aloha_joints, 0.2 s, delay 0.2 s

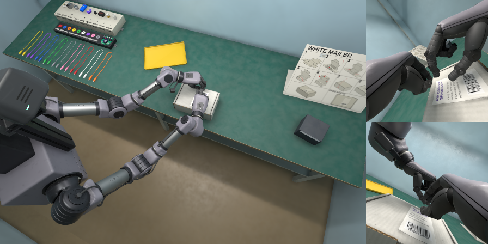R joints 35 -10 73 57 -46 -51, 721 -4 133, 47 59 -65, 56 37 74, 18, tips 15 30 124, 22 63 125, 5 63 125, -11 40 66, -27 37 60. L joints 49 -12 55 32 -49 -43, 769 22 126, 39 -31 -87, -67 55 -50, 0, tips 15 -43 122, 21 -53 126, 5 -49 125, -11 -41 61, -27 -38 55. Torso joints 470. Base. Camera 410 -473 1109, 14 37 -92, 82 -57 -10
[0.850, -0.217, 0.966, 0.554, -0.853, -0.748, 0.00, 0.015, -0.043, 0.122, 0.021, -0.053, 0.126, 0.005, -0.049, 0.125, -0.011, -0.041, 0.061, -0.027, -0.038, 0.055, 0.605, -0.172, 1.266, 0.993, -0.801, -0.896, 0.18, 0.015, 0.030, 0.124, 0.022, 0.063, 0.125, 0.005, 0.063, 0.125, -0.011, 0.040, 0.066, -0.027, 0.037, 0.060, 0.470, 0.000, 0.000, 0.000]

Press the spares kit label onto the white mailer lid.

[0.881, -0.240, 0.836, 0.576, -0.757, -0.800, 0.00, 0.014, -0.042, 0.122, 0.021, -0.051, 0.125, 0.005, -0.049, 0.124, -0.011, -0.041, 0.061, -0.027, -0.038, 0.055, 0.522, -0.222, 1.391, 0.761, -0.913, -0.725, 0.18, 0.015, 0.031, 0.124, 0.022, 0.063, 0.125, 0.005, 0.064, 0.124, -0.011, 0.040, 0.066, -0.027, 0.037, 0.060, 0.469, 0.000, 0.000, 0.000]
